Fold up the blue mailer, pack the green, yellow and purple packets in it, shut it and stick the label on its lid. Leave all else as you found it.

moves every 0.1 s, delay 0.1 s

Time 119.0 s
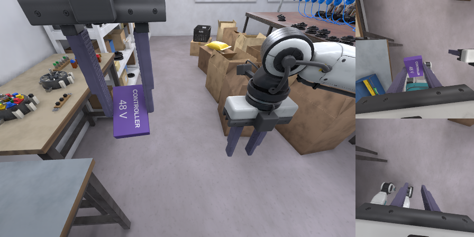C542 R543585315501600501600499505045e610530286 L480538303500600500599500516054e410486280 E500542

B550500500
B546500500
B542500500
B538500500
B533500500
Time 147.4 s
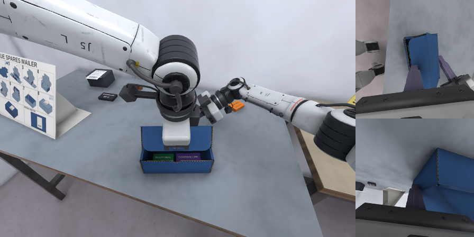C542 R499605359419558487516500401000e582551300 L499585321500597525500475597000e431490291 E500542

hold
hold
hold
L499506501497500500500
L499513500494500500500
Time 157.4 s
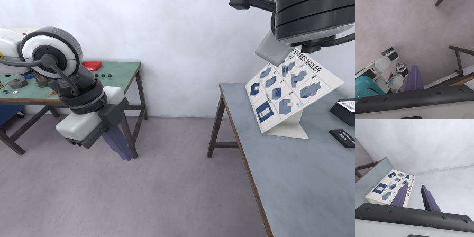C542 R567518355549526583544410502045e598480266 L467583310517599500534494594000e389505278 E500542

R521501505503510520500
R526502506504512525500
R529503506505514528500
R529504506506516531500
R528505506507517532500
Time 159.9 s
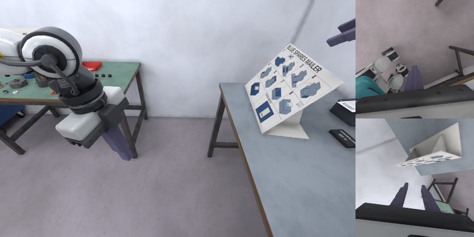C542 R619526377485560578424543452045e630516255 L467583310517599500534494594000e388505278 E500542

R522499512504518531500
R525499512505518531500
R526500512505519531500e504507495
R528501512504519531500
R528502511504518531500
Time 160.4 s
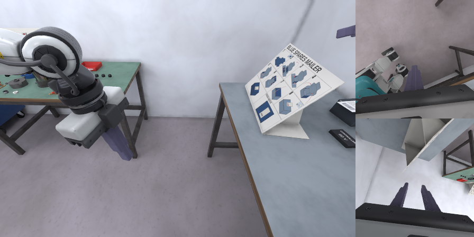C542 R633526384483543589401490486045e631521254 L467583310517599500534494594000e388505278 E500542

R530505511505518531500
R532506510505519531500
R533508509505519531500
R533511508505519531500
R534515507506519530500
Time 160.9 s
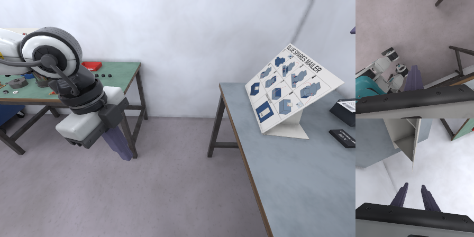C542 R651530389496527596426435515045e632526253 L467583310517599500534494594000e388505278 E500542

R534518506506519530500
R534523505506519530500
R533527504506520530500
R530533502506520529500
R526536501507519528500
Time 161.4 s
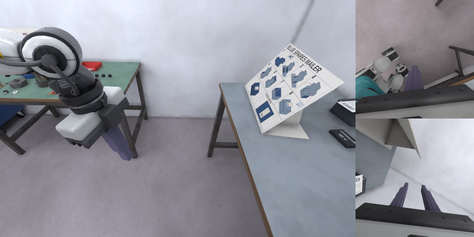C542 R669544391519519596482404523045e632528255 L467583310517599500534494594000e388505278 E500542

R523539499507518526500e491484515
R521540496505518523500e490486517
R519541494504518520500e492498515
R515545492503517518500e494506513
R509542492503513515500e497511509
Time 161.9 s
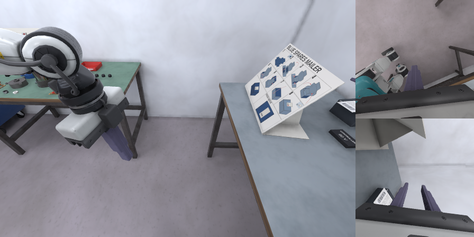C542 R680567389542522588529405510045e628526263 L467583310517599500534494594000e389505278 E500542

R505531494502510511500e498511506
R503520495501507507500e499508503
R500509498
hold
hold
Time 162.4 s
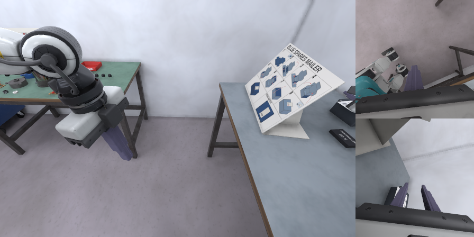C542 R681576387548525584541409504045e628529264 L467583310517599500534494594000e389505278 E500542

hold
hold
hold
R500499500
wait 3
R500515500
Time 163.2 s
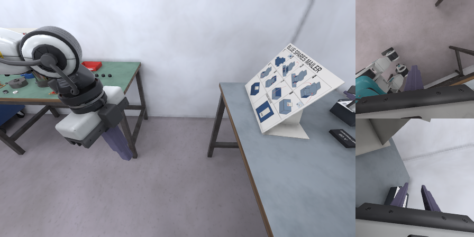C542 R681576387548525584541409504045e628529264 L467583310517599500534494594000e388505278 E500542

R500532499e500526502 Le500499500
R501544499e499535503 Le500499500
R504548497e494534507
R511535500500499500500e491530510
R520518503
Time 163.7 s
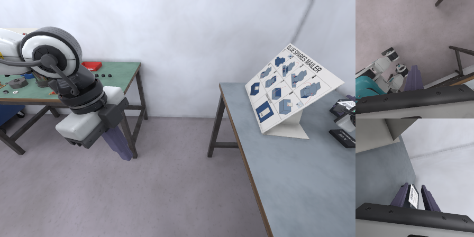C542 R683597386548525584540409504045e625546268 L467583310517599500534494594000e388505278 E500542

R520508501
R515503501
R513499502e491509510
R511500501e490507511
R507500501
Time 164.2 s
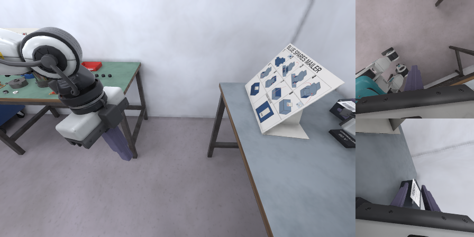C542 R692598387547525585540409504045e620553273 L467583310517599500534494594000e389505278 E500542

hold
hold
R500499500
hold
hold
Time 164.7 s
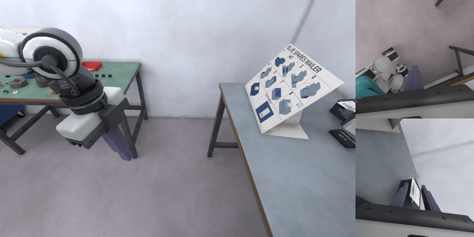C542 R693599387547525584541409504045e620554273 L467583310517599500534494594000e389505278 E500542

R500500501500500500460
R500500500500500500460
R500500500500500500460
hold
R499500500500500500472
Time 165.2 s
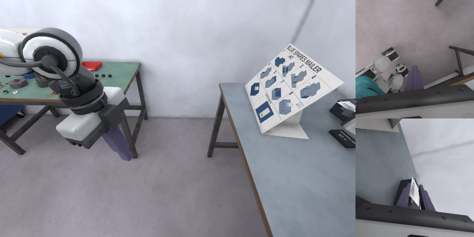C542 R693599387547525584541409504007e619554274 L467583310517599500534494594000e389505278 E500542

hold
R500498500
R502488500
R503477500
R502470501
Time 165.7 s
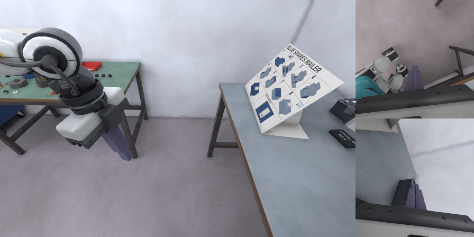C542 R694594387548525584541409504000e622551272 L467583310517599500534494594000e389505278 E500542

R499469501e511472492 Le500500501
R497464500e512464490
R497455498499499500500
R495443495500498500500
R492445494500497500500e507457483
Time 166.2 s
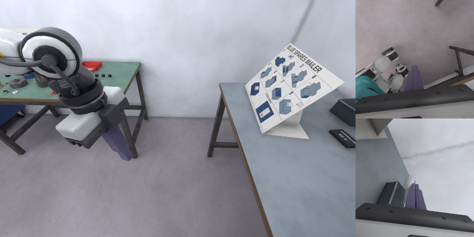C542 R692571387546525585540409505000e627531266 L467583310517599500534494594000e389506279 E500542

R493459496e504470487
R496473498500499500500e503486490
R497480500500499500500e502493492
R497481500500498500500e502494493
R496481499e502494493
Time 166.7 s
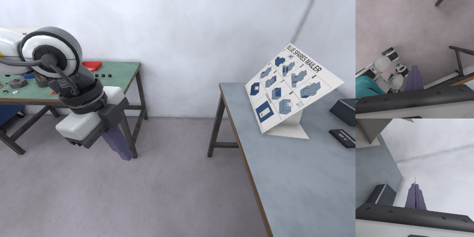C542 R689555386543525587540409506000e629521261 L467583310517599500534494594000e388506278 E500542

R497481498500499500500e502494493
R496479498500499500500e502493493
R492472499500498500500e502492491
R490467498500497499500e502491489
R487463497500496499500e504496487
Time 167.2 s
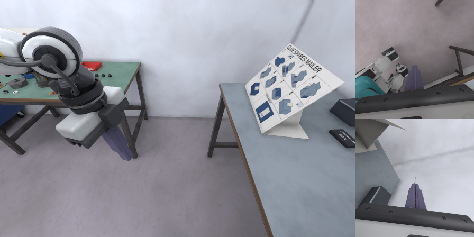C542 R685540385541525588540409507000e630517256 L467583310517599500534494594000e388506278 E500542

R478458495499494500500e507503483
R468455493499492500500e508508482
R459458491500491500500e508512483
R452466489501490500500e507509482
R447475489501489500500
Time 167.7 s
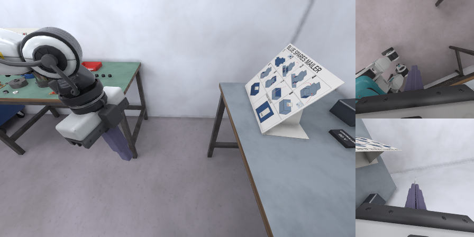C542 R666518380527525593539409513000e634521246 L467583310517599500534494594000e388506278 E500542

R443483489500488500500
R441490489500488500500
R440493489500488500500
R440495488500488500500
R439497488500487500500
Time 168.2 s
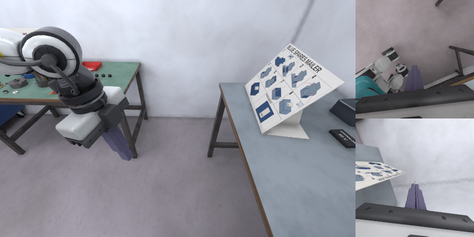C542 R633511374506524597534408521000e636525240 L467583310517599500534494594000e388506278 E500542

R440500487499487500500
R440503487499487500500
R440506486500487500500e501502495
R441509485500487501500e501501494
R442511483500487501500
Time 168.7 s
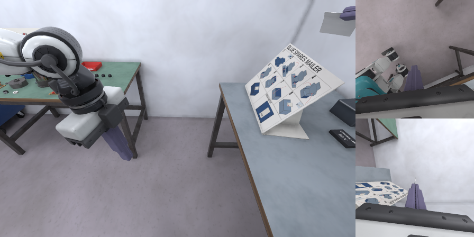C542 R600513366483524595528408529000e636526237 L467583310517599500534494594000e388506278 E500542

R443514483499487500500
R444518482499486500500
R444520481500486500500
R446521481500487500500
R446521481500487500500
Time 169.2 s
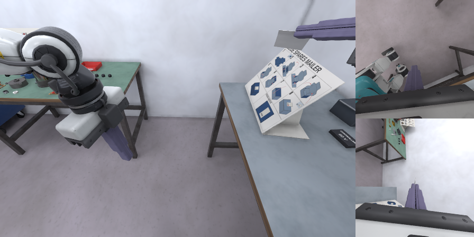C542 R569522356460525588520409535000e637528237 L467583310517599500534494594000e388505278 E500542

R445522481500487500500
R446522481500487500500e498492509
R446522481499486500500e496489514
R447521481499487500500e495489518
R452521483500489500500e494491520
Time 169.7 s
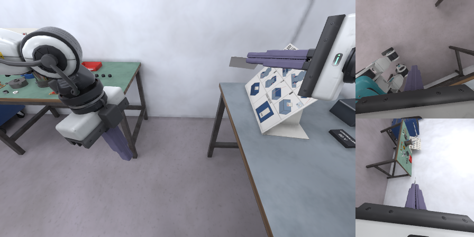C542 R539535345440525576511409539000e635524244 L467583310517599500534494594000e389506278 E500542

R460517485500490500500e494492518
R471512489500493500500e495495515
R482507493500496500500
R492503497
R498501499500499500500
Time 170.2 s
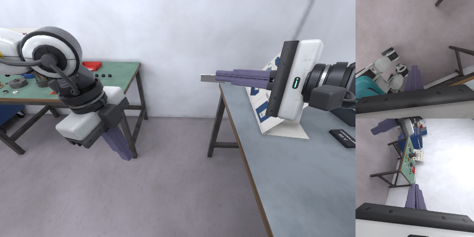C542 R525540340432525569507409540000e633522251 L467583310517599500534494594000e389505278 E500542

R500500500500499500500
hold
hold
B500500499
B500500495
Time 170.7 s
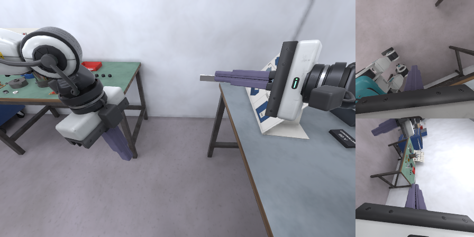C542 R525540340431525568506409540000e633521251 L467583310517599500534494594000e388506278 E500542

B499500488
B498500480
B497500473
R501500500 L501500500 B497500465
R501500500 B496500458
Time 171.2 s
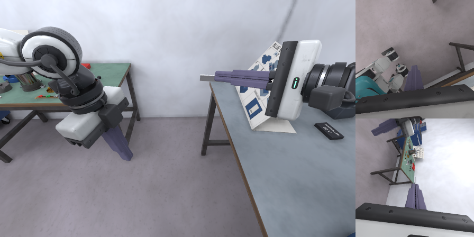C542 R525540340431525568506409540000e633521251 L467583310517599500534494594000e389506279 E500542

B496500452
B495500446
R501500500 B495501440
B494501435
B494500430
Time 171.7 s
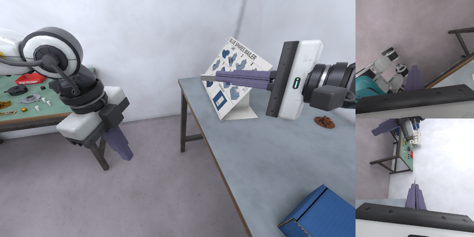C542 R525540340431525568506409540000e633521250 L467583310517599500534494594000e389505279 E500542

L501500500 B494500427
B494501424
R500500500500501500500 B493501422
B493500420
B493500419
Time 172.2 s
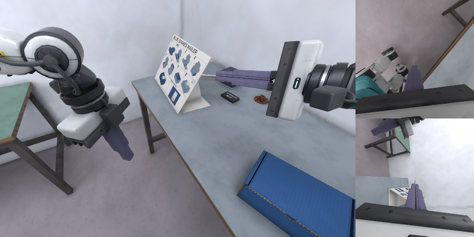C542 R526540340432525569507409540000e633522250 L468583310517599500534494594000e389505279 E500542

R500500500 B493500420
B493501421
B493501422
B493501425
B494500428
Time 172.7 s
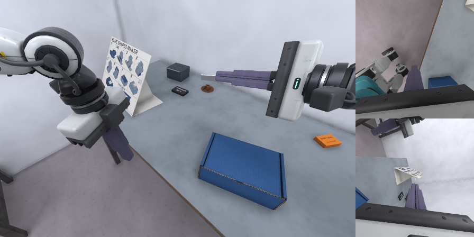C542 R525540340432525569507409540000e633522250 L468583310517599500534494594000e389505279 E500542

B494500432
B494500436
B495500441
B496500447
B496501454
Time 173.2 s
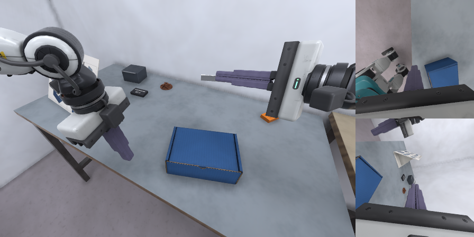C542 R525540340432525569507409540000e633522250 L468583310517599500534494594000e389505279 E500542

R499500500 L499500500 B496501460
B497500467
R499500500 B498500474
B499500482
R498500501500499500500 L499500500 B499500490
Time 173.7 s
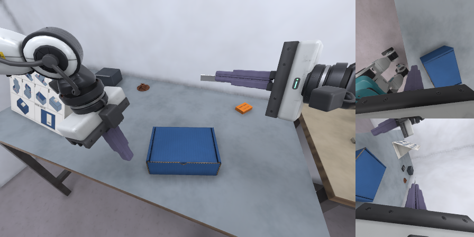C542 R525540340432525569507409540000e633522250 L467583310517599500534494594000e389505279 E500542

hold
R500500500
hold
hold
R496511497500499500500 L499501514499494498500
R490524494500497500500 L498503530497488495500
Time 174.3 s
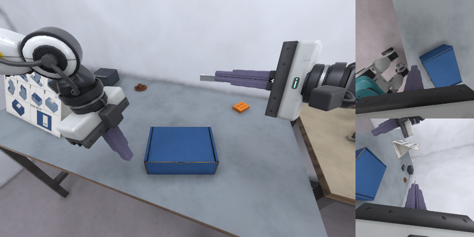C542 R525541340431525568506408540000e633522251 L467583311517598500533494594000e388506279 E500542

R485536492500496500500 L497505541495484493500
R482544490500495500500 L496505545495481492500
R480548488500494500500 L497503538497484493500e504507507
R479550487500494500500 L498502526498489495500
R482549486500495500500 L499501513500494498500
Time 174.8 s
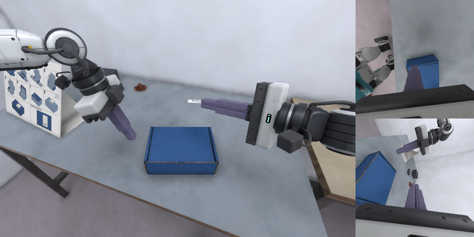C542 R515563335425525561503409540000e631537259 L466585332530595499504500600000e390512283 E500542

R485545485500495500500 L499501504
R490535484
R496525485500499500500 L500500500
R499513491
hold
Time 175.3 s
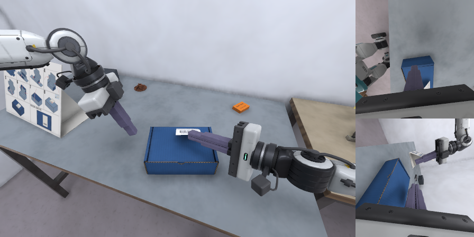C542 R509582327422525557501409540000e629551258 L465585334531595500500500600000e390512283 E500542

hold
hold
R499503498 L508500502500500501500
R498506496 L516502505500500503500
R498509497 L524503507500500504500
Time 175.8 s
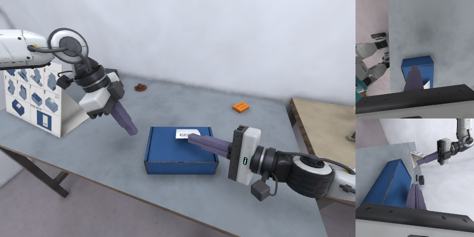C542 R509584326422525557500409540000e629552258 L468585335530595500501500600000e394511286 E500542

R499511499 L531504509500500505500
R500512499 L536504511500500506500
R500512499 L538504512500500506500
R500512498 L539504512500500506500
R500512496 L539505512501500506500e551497515
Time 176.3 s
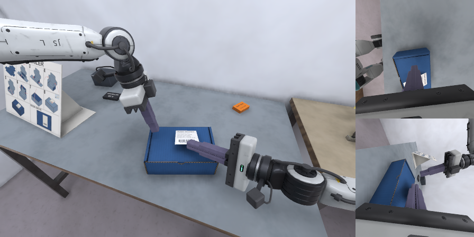C542 R508590325422525557501409540000e628558257 L486588340519598499501501600000e417509298 E500542

R501512496 L539505512501500506500
R501511497 L538505511501500506500
R500508498 L531512508501500505500
R499505498 L523518506501500503500
L512520503501500502500
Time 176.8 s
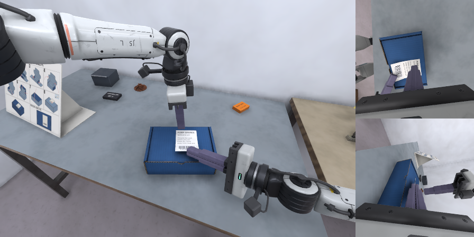C542 R509595324422525557501409540000e628561254 L506592345508600499501501600000e442513302 E500542

L504517500
L501514499
L500511499
L499508500
hold
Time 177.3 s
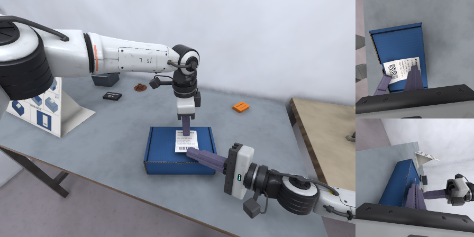C542 R509596324422525557501408540000e628562255 L508600345507600500501500600000e444516303 E500542

L499505500
hold
hold
R500501500500500500514
hold
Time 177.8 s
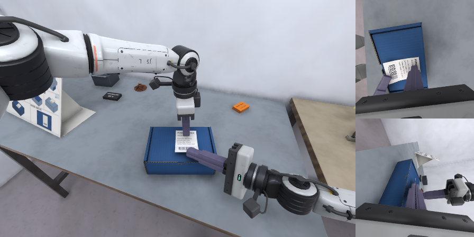C541 R509596324422525557501408540000e628562255 L508600346507600500501500600000e444516303 E500542

hold
hold
hold
hold
R507498497
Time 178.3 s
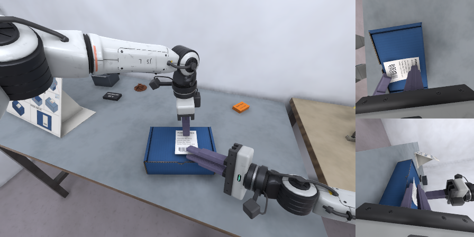C541 R509596323422525557501408540014e628562255 L508600346507600500501499600000e444516303 E500542

R518495491499499500500
R525492491500498501500
R526492497500497501500
R525493502500496501500
R525494504500496502500
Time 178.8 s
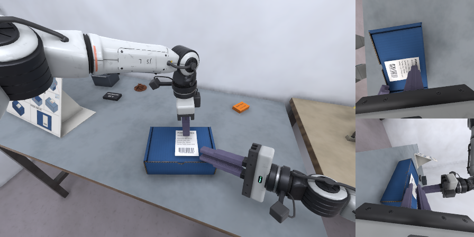C541 R521592321419524554500409541014e634555241 L508600346507600500501500600000e444516303 E500542

R529494504500496502500 L499503500
R538490506500494503500 L499498498
R542486507500493503500 L499493492
R534487506501495503500 L500493480
R522491504501497502500 L500500474
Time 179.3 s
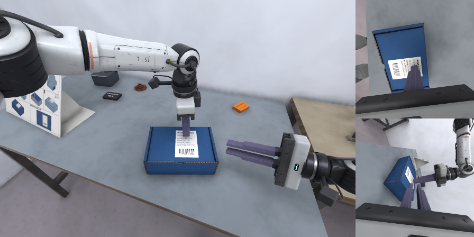C542 R540586323413520545500409541014e636548232 L508598341507600500501500600000e441513302 E500542

R510496502 L500508482
R502499502500500501500 L500511493
L500507498
L500503499
L500497497
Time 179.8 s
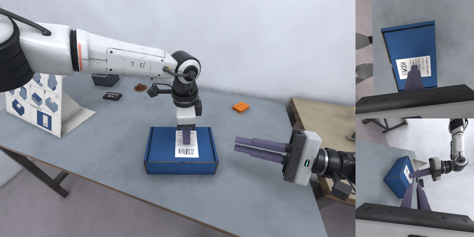C542 R543585323412519544501409541014e636548232 L508600336507600501501499600000e440512302 E500542

L500492491
L500492479e493486495
L500499472e493486495
L499508482
L499513493
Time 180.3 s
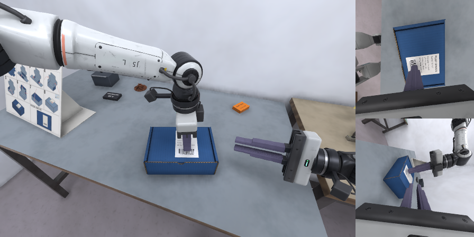C541 R543586323412519544501409541014e636548232 L508600327507600501501499600000e437508301 E500542

L500509498
L501503499
L501497499
L501490499
L500484500
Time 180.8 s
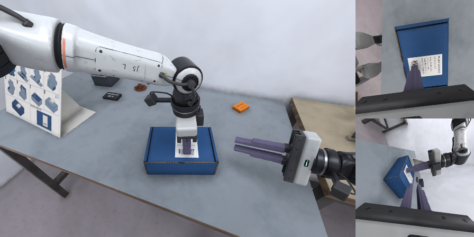C542 R543586323412519544501409541014e636548232 L508599326507600500501500600000e437507300 E500542

L499485500
L500492500
hold
hold
R500500500500500500526 L486493500500500499540
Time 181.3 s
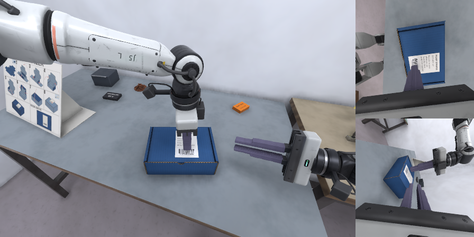C542 R543586323412519544501409541014e636548232 L508595326507600500501500600000e436506300 E500542

L470486500500500498500
L456480500500500497500
L448478498499500497500e446490481
L443479497499500495500e440494475
L442482496499500493500
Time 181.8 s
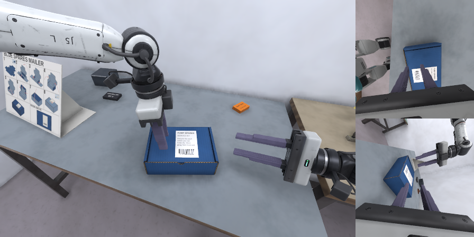C542 R543586323412519544501409541040e636548232 L483584326514599500501500600040e409502291 E500542

L443485496499500493500
L448488496500500493500
L460491496500500495500
L473493498499500497500
R501500500 L486496499499500499500
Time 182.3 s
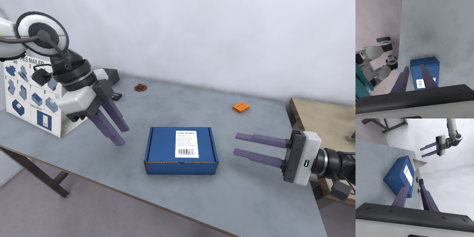C542 R543586323412519544501409541040e637548232 L459578324526597500501500600040e384508275 E500542

hold
hold
hold
hold
hold
